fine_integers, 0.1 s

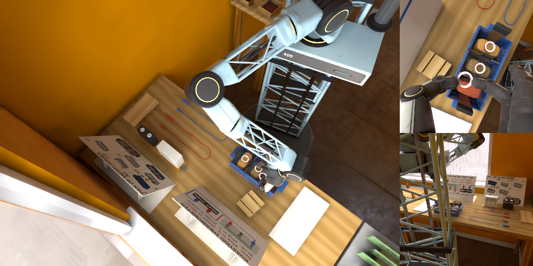R 525 34 139, 0 -35 -94, -99 -14 5, 26, tips 0 -28 158, 30 101 174, 0 21 160, -30 101 174. Base. Camera 950 11 1526, -33 -22 -92, -43 90 -6
52497,3400,13899,21629,-18555,3420,2573,0,-2830,15816,3034,10053,17364,0,2072,15984,-3034,10099,17367,0,0,0

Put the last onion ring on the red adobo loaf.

50762,7005,12384,21931,-18347,3533,1123,0,-2560,15683,3034,10018,17381,0,1572,15782,-3034,10091,17374,18,-3,0
